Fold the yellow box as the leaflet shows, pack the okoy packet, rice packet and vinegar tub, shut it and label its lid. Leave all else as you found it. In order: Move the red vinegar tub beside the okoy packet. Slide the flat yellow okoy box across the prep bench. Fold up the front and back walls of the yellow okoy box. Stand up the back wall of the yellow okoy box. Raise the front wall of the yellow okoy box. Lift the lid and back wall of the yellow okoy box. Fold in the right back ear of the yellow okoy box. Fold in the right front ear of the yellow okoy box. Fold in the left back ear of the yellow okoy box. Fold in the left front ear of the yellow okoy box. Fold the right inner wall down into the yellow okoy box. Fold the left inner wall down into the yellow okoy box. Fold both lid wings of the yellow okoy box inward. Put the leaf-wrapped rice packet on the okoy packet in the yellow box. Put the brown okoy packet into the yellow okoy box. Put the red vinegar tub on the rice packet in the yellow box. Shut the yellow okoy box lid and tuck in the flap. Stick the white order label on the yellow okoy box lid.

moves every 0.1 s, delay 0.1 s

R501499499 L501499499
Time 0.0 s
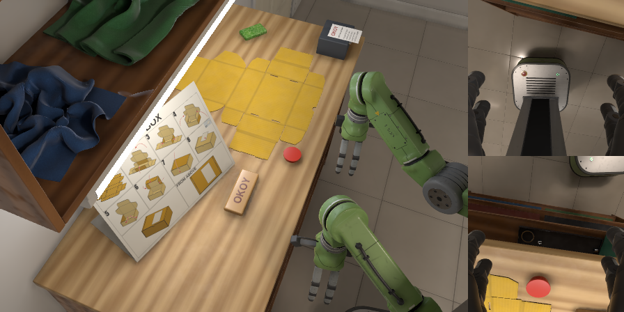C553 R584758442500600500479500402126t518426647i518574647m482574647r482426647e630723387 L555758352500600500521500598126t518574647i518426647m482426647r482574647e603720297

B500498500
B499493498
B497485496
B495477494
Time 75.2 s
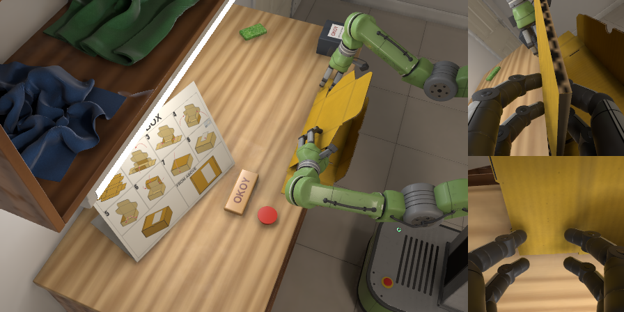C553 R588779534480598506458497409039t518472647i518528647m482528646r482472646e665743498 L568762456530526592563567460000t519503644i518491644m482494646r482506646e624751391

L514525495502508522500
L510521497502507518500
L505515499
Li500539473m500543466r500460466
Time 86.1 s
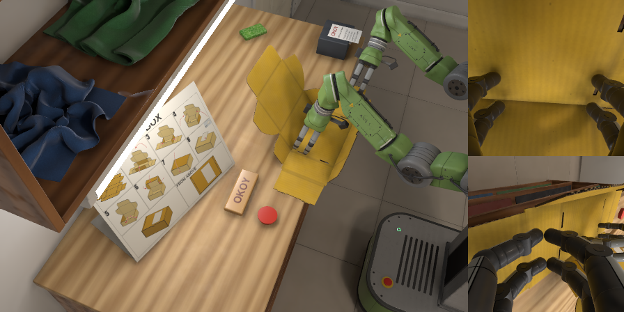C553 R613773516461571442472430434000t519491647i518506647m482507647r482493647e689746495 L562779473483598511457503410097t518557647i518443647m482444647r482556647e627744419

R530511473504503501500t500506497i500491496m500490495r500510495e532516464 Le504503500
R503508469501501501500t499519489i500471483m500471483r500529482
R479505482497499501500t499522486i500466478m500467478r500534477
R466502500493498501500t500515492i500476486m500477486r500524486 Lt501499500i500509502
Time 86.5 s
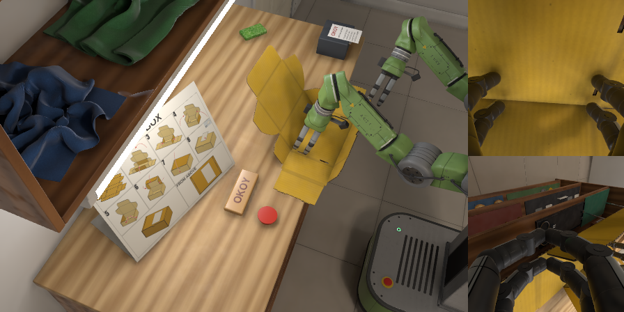C553 R622777506456572446471432432000t518494646i518504646m482505646r482495646e697751485 L562779473482598511458503409097t518556646i518443647m482444647r482556647e627744419

R459500510493498500500t500507496i500487493m500488494r500515492
R458499508494498500500t500500499i500497499m500499500r500505498 Lt502497501
R459493503497500501500t500500499i500498499m500499499r500504498
R461490496500502503500t500501499 L501511497i500507502
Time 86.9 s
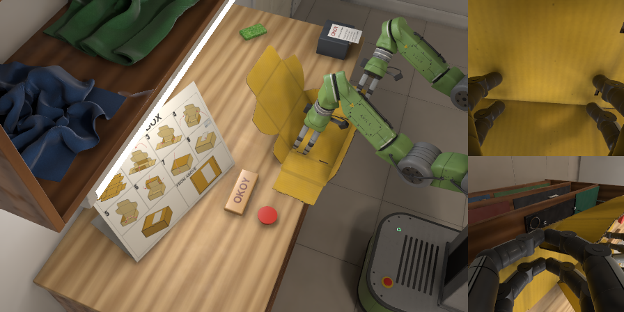C553 R606776509458567439474426438000t518492646i518504646m482506646r482494647e684749496 L562779473482598511457503410097t518557647i518445647m482444647r482556647e627744419

R465490485501503503500 Lt501496500i500507502
R471492475500502502500r500504498
R480496467499500500500t500502499 Li500507502
R488501464499498499500
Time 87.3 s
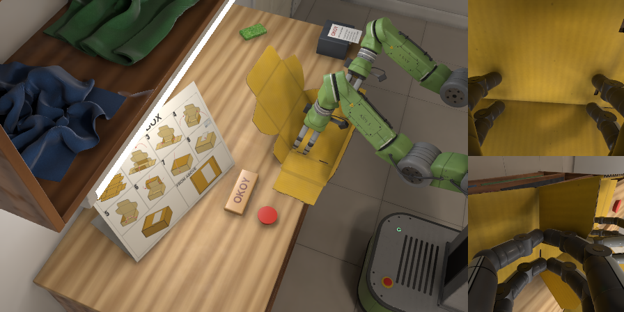C553 R592773502455566439474426438000t518491646i518504646m482507646r482494646e680749495 L562779473482598511457502410096t518557646i518444647m482444647r482556647e627744419

R498507466499498498500 Li500507502
R504509471499499498500
R505507482
hold
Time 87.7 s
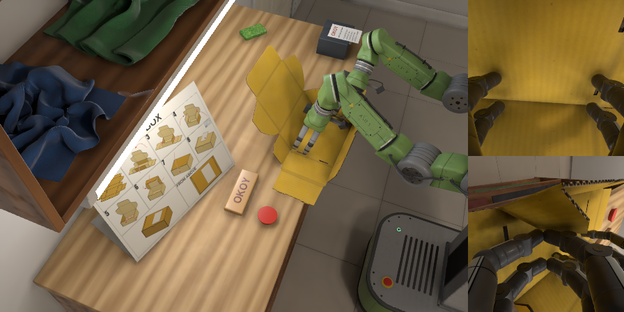C553 R591775489458566438474426439000t518491646i518504646m482507646r482494646e682751490 L562779473482598511457502410096t518556646i518444647m482444647r482556647e627744419

Lt501496501
hold
R500500500
R500499502r500503498 Li500507501
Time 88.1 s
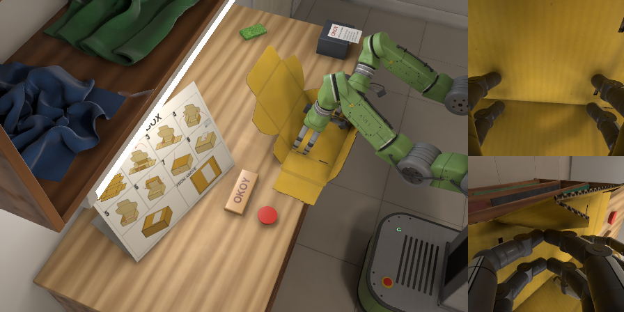C553 R592775488458566438474426439000t518491646i518505646m482507646r482494646e682751490 L562779473482598511457502410096t518556647i518444647m482444647r482556647e627744419

R498494513
R496489525501501501500
R497488536502501501500
R503491540503501500500 Li500507502
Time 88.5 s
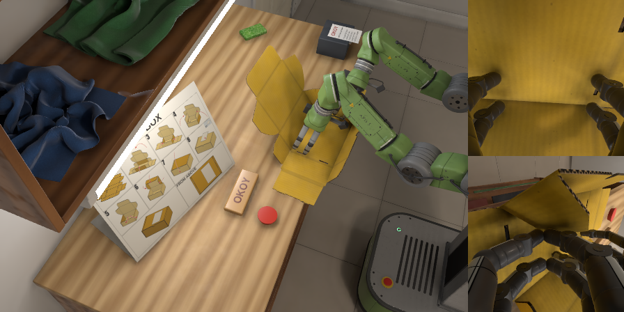C553 R591773495457566438474426438000t518491646i518505646m482506646r482493646e679749494 L562779473482598511457502410096t518556647i518444646m482444647r482556647e627744419

R514495539505501499500t500500501i500502501m500501501r500499501 Lt501496500
R522498533506501499500
R517499520t500501501
Rt500503500r500501500
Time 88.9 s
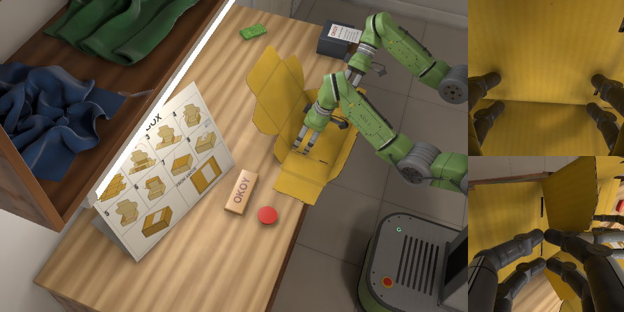C553 R597771511457570443473430434000t518491647i518506647m482507647r482492647e680747498 L562779473482598511457502410096t518556647i518444646m482444647r482556647e628744419

Rt500511494i500483491m500484491r500516491
R499500499500500499500t500523485i500466476m500467477r500533477
Rt500525482i500462471m500464472r500536472 Li500507503
Rt500518489i500471481m500473482r500527482
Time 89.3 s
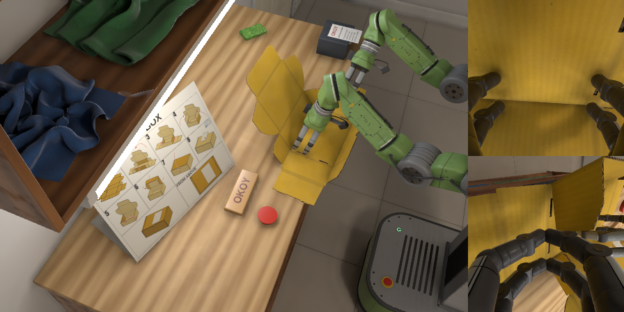C553 R597771511457571443472430434000t518495645i518504645m482505645r482495645e680746498 L562779473482598511457502410096t518556646i518444646m482444647r482556647e628744419

R500501497500501500500t500510494i500480489m500482490r500518490
R498504486497505502500t500503497i500490495m500492496r500508496
R496507473494508504500t500497500i500499500m500501500r500499500
R490505468m500501500 Li500507502
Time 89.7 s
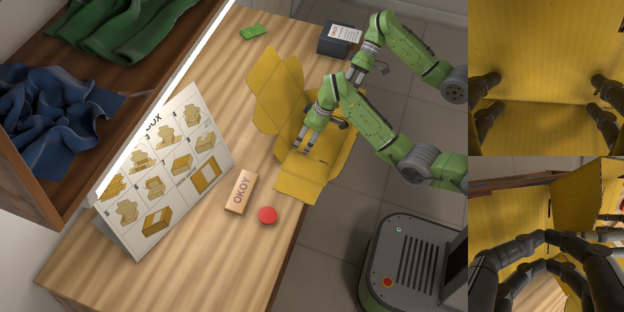C553 R597772508454568443470428437000t518492645i518504645m482506645r482494645e684750494 L562779473482598511457503410096t519556646i518444647m482444647r482556647e627744419

R485501468i500500499
R486501469499499499500
R492504468498498498500t500513493i500483489m500483489r500518489
R500508471498498499500t500524485i500468476m500467476r500533476
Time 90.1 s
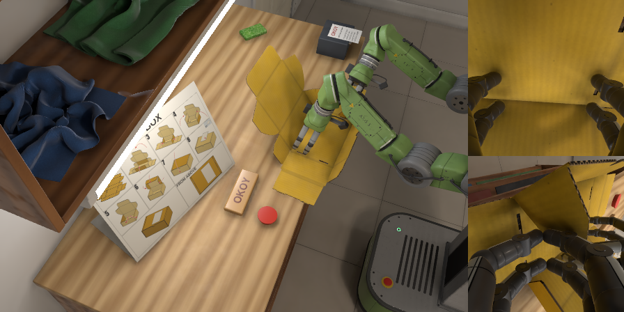C553 R592773494452566442469426440000t518491645i518504645m482507645r482493645e684751490 L562779473482598511457503410096t518556646i518444647m482444647r482556647e627744419

R506509476499498499500t500526482i500465471m500465471r500535471
R506507486t500519488i500473481m500473481r500527481
Rt500512493i500481489m500482489r500518489 Li500507501
Rt500505497i500490495m500491495r500509495
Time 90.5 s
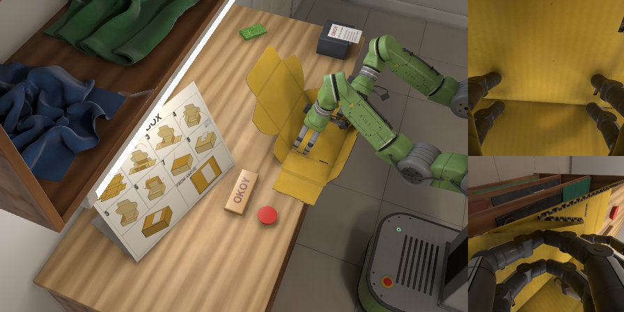C553 R593776486454566441470426440000t518493643i518503643m482505642r482495643e687753487 L562779473482598511457503410096t519556646i518444647m482444647r482556647e627744419

Rt500498500i500500501m500501500r500499500
Rt500496501i500504502m500504502r500496502
Ri500504502 Lt501497501
hold
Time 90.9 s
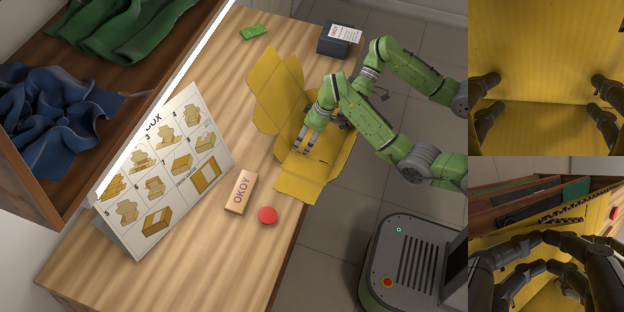C553 R593776486454566441470426440000t518489644i518505645m482508644r482492644e687753487 L562779473482598511457502410096t519556646i518444646m482444647r482556647e627744419

R499499502t500512494i500484490m500483490r500517490
R498493512t500525486i500467475m500466476r500534476
R497488525500501501500t500528481i500463467m500462469r500538468
R499487536502502501500t500521486i500470476m500470478r500531477 Li500507502
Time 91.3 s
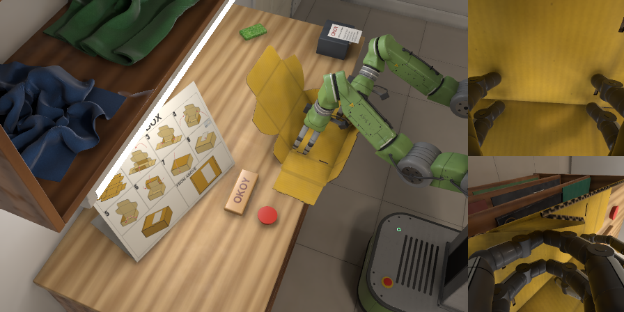C553 R592774490454566441470425440000t518493642i518503643m482504642r482495642e685751489 L562779473482598511457502410096t519556647i518444646m482444647r482556647e627744419

R504490541504502500500t500514491i500477485m500478486r500523485
R516495539505501499500t500508496i500486492m500487493r500514492
R524499533505500498500t500501499i500495498m500496498r500505498e505499507 Le503503499
R518500519t500495502i500505503m500505503r500496502 Lt500497500i500507503
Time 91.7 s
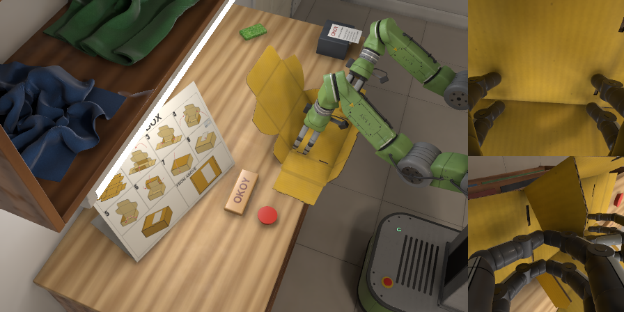C553 R597771506453569445469428438000t518492642i518503643m482505642r482494643e684749494 L562779473482598511457502410096t519556647i518444646m482444647r482556647e628744419

R507500507502500499500
hold
Rt500512494i500483490m500483490r500517491
Rt500525486i500466475m500466476r500534477 Lt501497500i500507502
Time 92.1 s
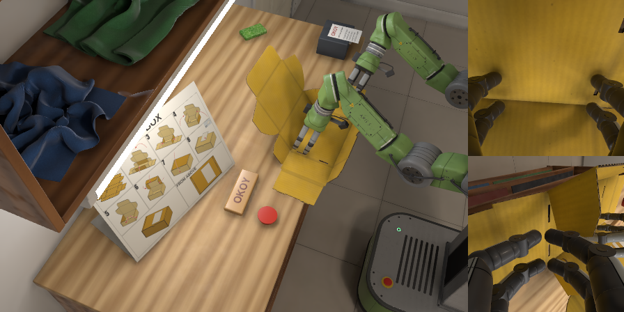C553 R600771509454571447468430436002t518488644i518507645m482508644r482492644e684749494 L562779473482598511457503410096t518556647i518444647m482444647r482556647e628744419

Rt500528481i500463467m500462468r500538469
Rt500521487i500471477m500470478r500530478
Rt500514492i500478486m500478486r500521486 Lt501498500
Rt500507496i500487493m500487493r500513493
Rt500500499i500496499m500496499r500503499 Li500507501
Rt500495502i500504502m500504502r500496502
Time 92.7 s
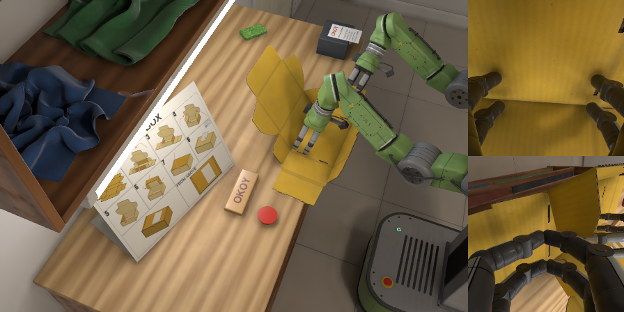C553 R600771509454571447468431436000t518492642i518503643m482505642r482495642e684749494 L562779473482598511457503410096t518556646i518444647m482444647r482556647e627744419

Ri500504502r500496502 Lt501498501
hold
Rt500512495i500484491m500484491r500517491
Rt500525486i500467476m500467477r500534477 Li500506502
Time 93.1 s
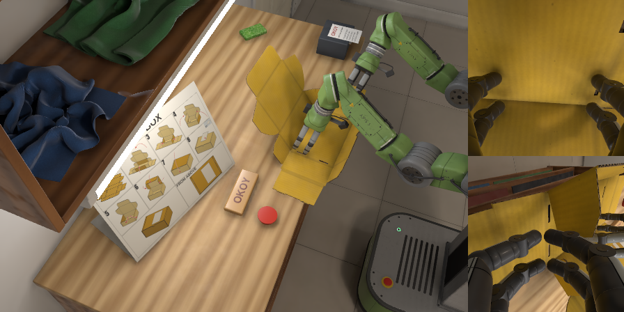C553 R600771509454571447468430436001t518489644i518506645m482508644r482492644e684749494 L562779473482598511457502410096t518556647i518445646m482444647r482556647e628744419

Rt500529481i500463468m500462469r500538469
Rt500521486i500470477m500470478r500530477
Rt500514491i500478485m500478486r500522485
Rt500508496i500486492m500487493r500514492
Rt500501499i500495498m500496498r500505498 Li500506502
Rt500495502i500505503m500505503r500496502
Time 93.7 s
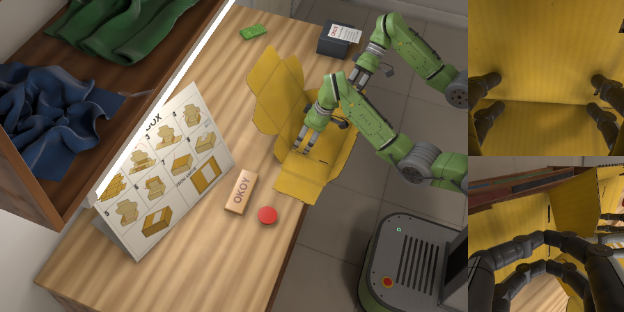C553 R600771509454571447468431436000t518492642i518503643m482505642r482495642e684749494 L562779473482598511457502410096t518556647i518444646m482444647r482556647e628744419

hold
Ri500503502
Rt500512494i500483490m500483491r500517491
Rt500525486i500466475m500466476r500533477
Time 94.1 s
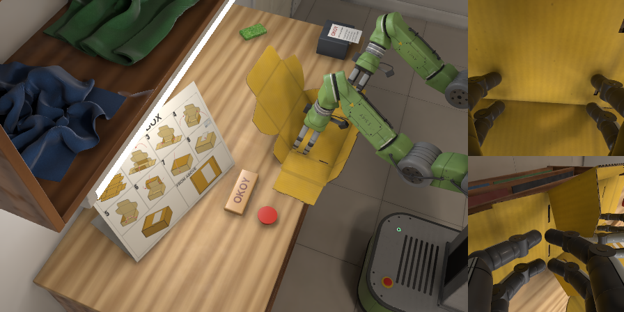C553 R600771509454571447468431436002t518488644i518506645m482509644r482492644e684749494 L562779473482598511457502410096t518556647i518444646m482444647r482556647e628744419

Rt500528481i500463467m500462468r500538469 Lt502498500
Rt500521487i500470477m500469477r500530478
Rt500514492i500478485m500478486r500522486 Li500505502
R499496500499504497500t500510494i500483489m500483489r500517490
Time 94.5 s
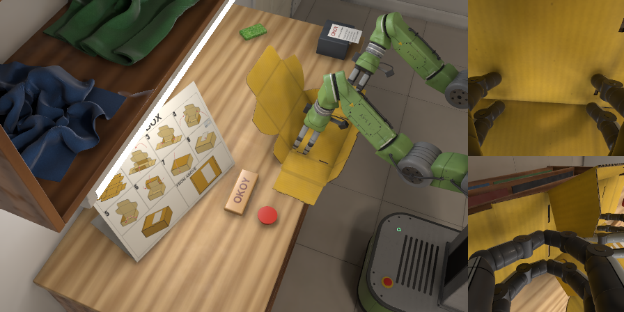C553 R600771509454571447468431436000t518493642i518503643m482505642r482496642e684749494 L562779473482598511457502410096t519556647i518444646m482444647r482556647e628744419

R498486503497512491500t500492500i500504499m500503499r500497499 Lt501498500
R497478505495519485500t500468504i500534505m500531505r500467505 L502504496498498501500
R496476504494522483500t500457504i500548506m500545505r500454505 L505487493498501501500
R495478503494522483500t500468502i500540503m500538503r500462503 L506474488500502500500t500495500i500506501m500505500r500496500e501496497
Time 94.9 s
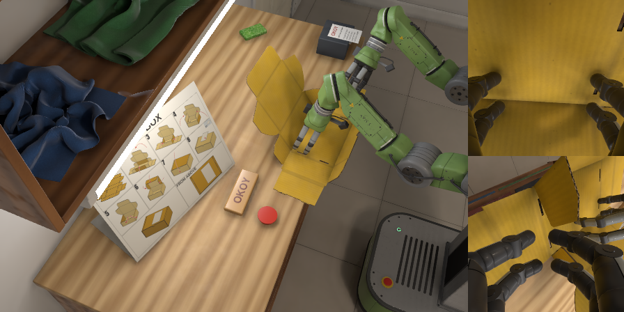C553 R598764511455576453442435451050t518464646i518530648m482530647r482470647e682744495 L562778472482598510456501410092t519554647i518447648m482444647r482556647e628744418

R496480501494522483500t500487500i500519499m500519499r500481500 L505473482505501499500t499496500i500502499r500495500e499501490
R497482500494523483500t500499500i500505498m500504499r500495499e494488501 L504482476509499498500m500505500r500495500e501504482
R497487498494523483500t500502501i500500499r500501500 L502489474511498497500i500502499m500505500r500495500
R494490495494522483500i500498500m500498500 L500490475511498496500t500499500i500503499m500505500r500495500
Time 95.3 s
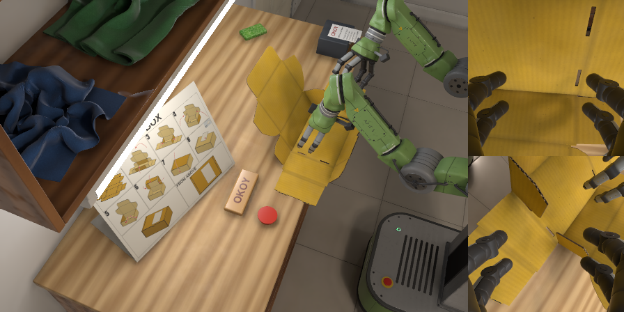C553 R597757512460582460416450480080t518452646i518548647m482548647r482452647e678737496 L564769464484596521456512411085t519550647i518449647m482450647r482550647e629745412

R491492490494522482500t500502500i500498500m500498500r500502500 L499492476511499496500t500498500i500504500m500505500r500495500
R489493485494523482500t500502500i500498500m500498500r500502500 L498493477511499496500t500497500i500505500m500505500r500495500
R487493479495523483500m500498500 L496494478512499496500t500496500i500505500m500505500r500495500
R485494475495522483500t500501500i500499500 L495496479512499497500i500505500m500505500r500495500
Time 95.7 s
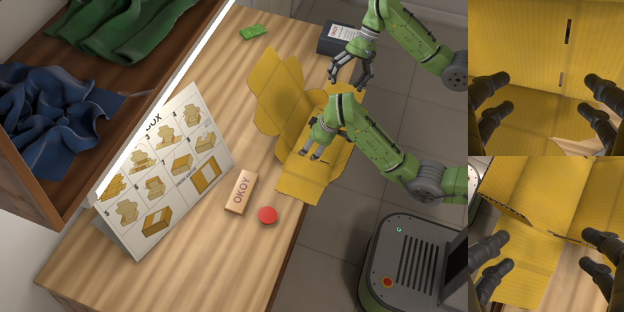C553 R592754506470588464405473513076t518454646i518546647m482546647r482454647e673729495 L563766455489592537458529414077t519547647i518455647m482456646r482544646e630746403

R484495472494522483500t500501500i500499500r500501500 L493498479512499497500t500497500i500505500m500505500r500495500
R484497470494521485500m500499500r500501500 L492500479512498496500t500497500i500505500m500505500r500495500
R484501468496517488500t500501500i500499500 L490500479512498496500t500496500i500505500m500505500r500495500
R483507466497511492500t500501500i500498500m500499500r500502500 L489500479512499497500t500495500i500505500m500505500r500495500
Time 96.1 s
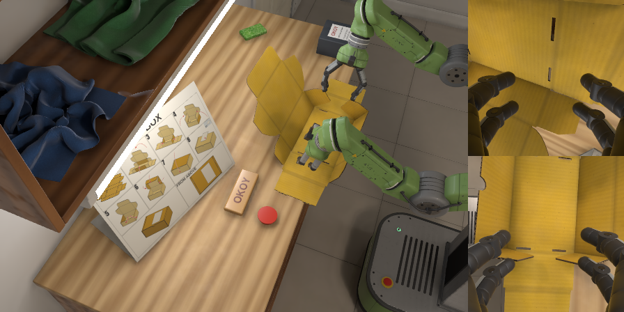C553 R585753494480591464409496541074t518455646i518545647m482545647r482455647e666722491 L559766447493585552462546419067t519543647i518461647m482462647r482539647e630748396

R483517465m500499500 L487500479513499497500t500495500i500505500m500505500r500495500
R485529467500502500500r500501500 L487501479513499496500t500495500i500505500m500505500r500495500
R489539476 L487501480513498496500t500495500i500505500m500505500r500495500
R494543486500500501500 L488500483512498497500t500495500i500505500m500505500r500495500
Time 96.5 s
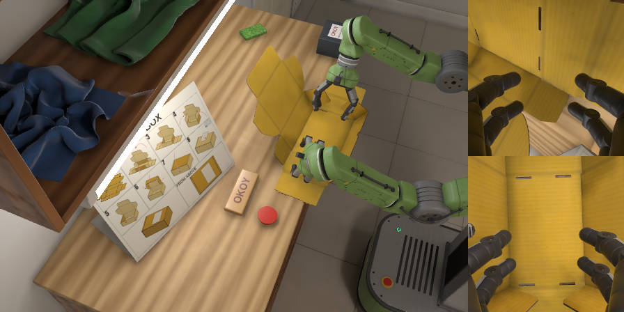C553 R578765481482592464411500546072t518456646i518544647m482545647r482456647e663727487 L553766439496574567467562429055t519537647i518466647m482467647r482533647e627748390

R499540495 L488500486512498497500t500495500i500505500m500505500r500495500
R501532499 L488501489512499497500t500495500i500505500m500505500r500495500
R501521501 L488502492510499498500t500495500i500505500m500505500r500495500
R502513500 L487504495508499498500t500495500i500505500m500505500r500495500
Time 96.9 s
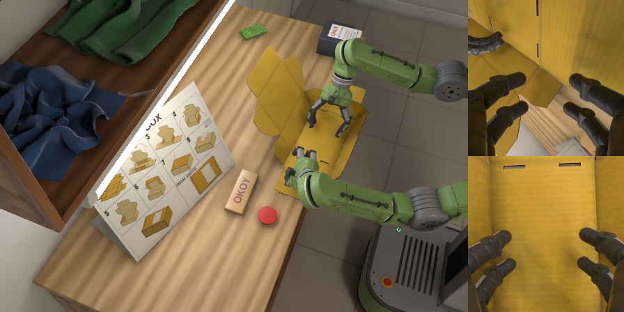C553 R578778480481591464411500546072t518456646i518544647m482544646r482455646e664733486 L548766434498562578471574440043t519531647i518472647m482473647r482527647e623748386

R502510500e500509500 L485508498507499498500t500495500i500505500m500505500r500495500e492498498
R502513500e500508500 L482512501507499498500t500495500i500505500m500505500r500495500e485500497
R502513501 L479515505507499498500t500495500i500505500m500505500r500495500
L481513506506499499500t500495500i500505500m500505500r500495500
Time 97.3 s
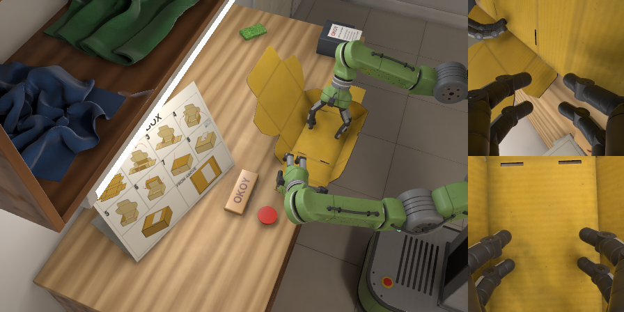C553 R577778480481591464411499546072t518456646i518544647m482544646r482455645e663734486 L541770435499553585474581448030t519524647i518478647m482479647r482521647e617747385

Rr500502502 L489508504t500495500i500505500m500505500r500495500
Rm500500501r500503502 Lt500495500i500505500m500505500r500495500
L501499501500499500500t500495500i500505500m500505500r500495500
Rm500501502r500504503 L501499501t500495500i500505500m500505500r500495500
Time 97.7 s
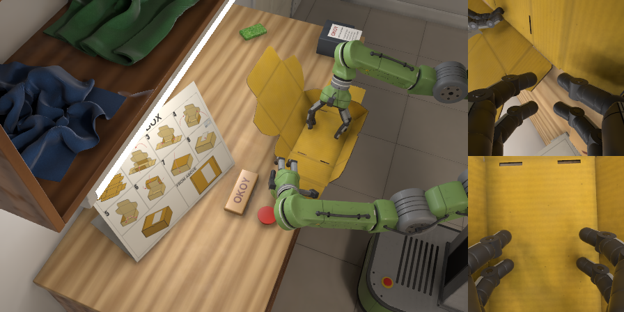C553 R577778480481592464411499546072t518456646i518544647m482543646r482454645e663733486 L538772435499551586475583451018t519518647i518484647m482485647r482515647e615746385

Rr500505503 Lt500495500i500505500m500505500r500495500
Lt500495500i500505500m500505500r500495500
Rm500501501 Lt500495500i500505500m500505500r500495500
Rr500505502 Lt500495500i500505500m500505500r500495500
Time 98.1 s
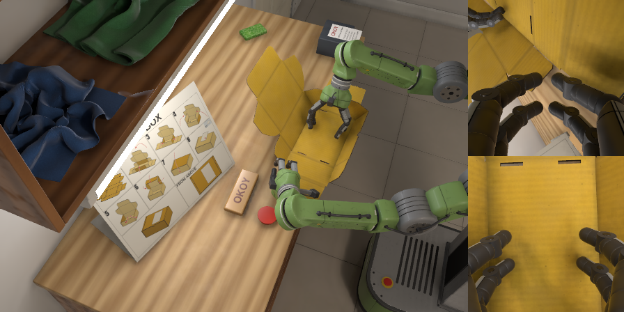C553 R577778480481592464411500546072t518456646i518544647m482543647r482454647e663733486 L538772435499551586475583451006t519511647i518490647m482491647r482510647e615746385

L498500502t500495500i500505500m500505500r500495500
R503515500r500506502 L480502512501498500500t500495500i500505500r500496500
R503517500 L460504524503495501500t500495497i500508496m500509496r500491496
Rm500501500 L449505535503493503500t500481490i500527484m500528484r500472484
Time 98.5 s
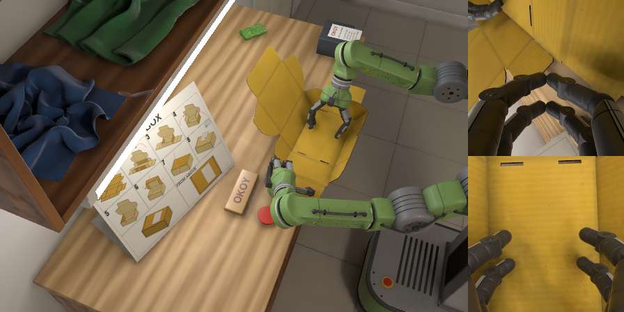C553 R577778480481592464411499546072t518456646i518544647m482544647r482455647e663733486 L530773440496549587476584452000t519506647i518494647m482494647r482506647e609743386

L452506541502492504500t500484492i500523487m500524487r500476487
Rr500506501 L475506540500493504500t500492497i500512495m500514494r500487494
Rm500502501 L503507534499495503500t500499499i500504498m500505498r500495498
Rr500508501 L524509516499500500500
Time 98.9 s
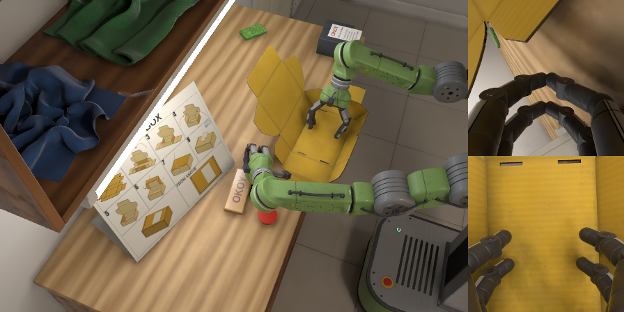C553 R577778480482592464411500546072t518456646i518544647m482543646r482454646e663733486 L519775455488547587476584451000t519506646i518494647m482494647r482506647e603739393

L532509497499505496500i500504498m500505497r500495497
Rr500508502 L534506486499509494500
Rr500508502 L534503483498510494500
L535500483497511493500r500495498
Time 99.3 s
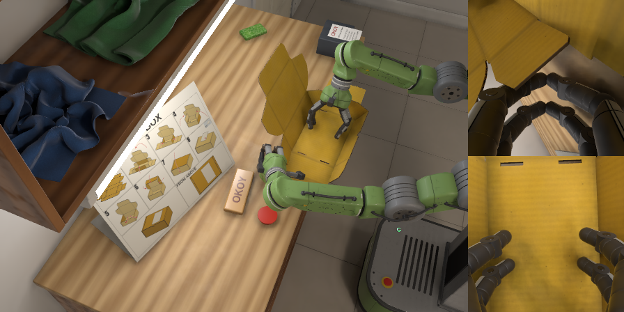C553 R577778480481592465411500546072t518456646i518544647m482544646r482455646e663733486 L533777452499549587477584452000t519507646i518494646m482494647r482506646e610744391

Rr500509502 L536495486497512493500i500505498
Rm500503501 L536490493496512493500t500487493i500521489m500521488r500479488
L534484501495511495500t500475484i500536474m500536473r500463473
Rr500510502 L531484514495508497500t500468477i500543463m500544462r500456462
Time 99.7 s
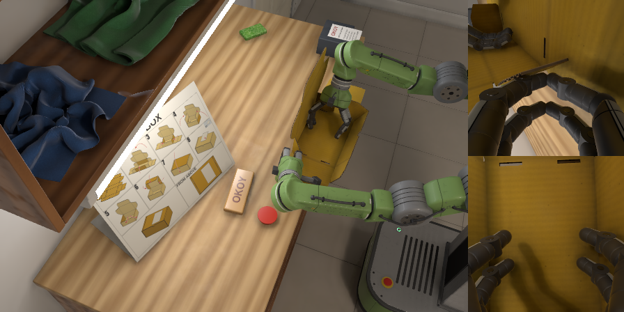C553 R577778480481592465411499545072t518456646i518544647m482544646r482454646e663733486 L548773448516554583476583450000t519506645i518496646m482495645r482505646e615745390

L528488525495505499500i500542464m500543464r500457464
Rr500511502 L522496533496503500500t500469478m500543464r500457464
L515504537497502501500
L507511535498500501500t500471480i500540467m500540467r500459466
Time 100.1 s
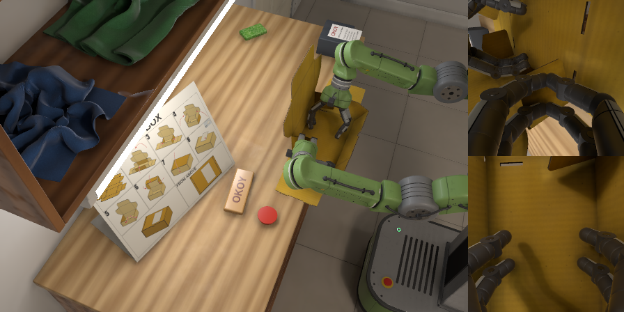C553 R578778480481592464411500545072t518456646i518544647m482544646r482455646e663733486 L558771460519559579474580446000t519505645i518496645m482496645r482505645e620747396

L501514530498499502500t500477485i500533476m500533476r500466475
Rm500502501 L498511518t500484490i500525484m500526484r500474483
Rr500511502 Lt500490494i500516490m500517490r500483490
Lt500497498i500506497m500507496r500493496
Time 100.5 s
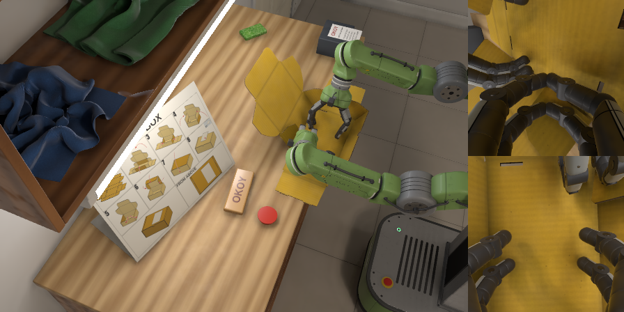C553 R578778480482592464411500545072t518456646i518544647m482544646r482455646e663733486 L559775468517561578473579445000t519506645i518496645m482495645r482505645e621748399

Lt500501500i500500499m500501499r500499499
L499501501
L499500500t500500499m500502499
Rr500512502 L498493487t500506501i500494502m500494501r500506501
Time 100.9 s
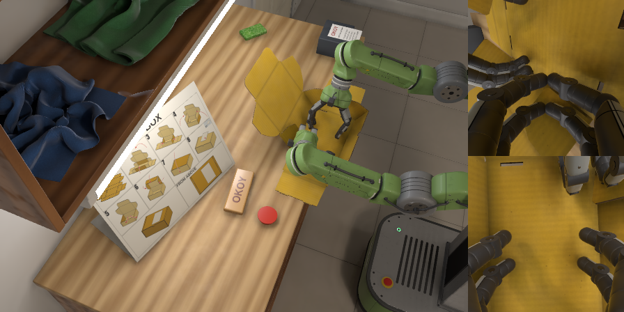C553 R578778480482592464411500545072t518456646i518544647m482544647r482455647e663733486 L559775467517560578473579445000t519508645i518494645m482493646r482506645e621748399

L497486471499501499500t500503501i500497502m500497501r500503501
Rm500502502 L497484457497502499500i500499502r500503501
L499487449495503499500i500502500
Rm500502501 L511496448492502502500t500499500m500501500r500499500
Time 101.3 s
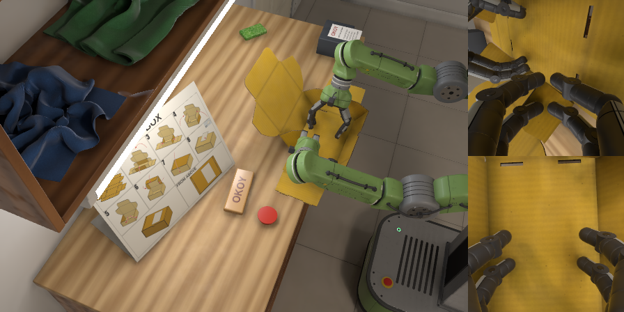C553 R578778480482592464411500545072t518456646i518544647m482544647r482455647e663733486 L558769451519563575472577443003t519511646i518492647m482490647r482510646e620746393

L524505453490500505500t500498500i500502499m500502500
Rr500513501 L521506471493499505500t500498500i500502500m500498500r500503500
L509503490t500497500i500502500m500498500r500503500
Lt500497500r500502500
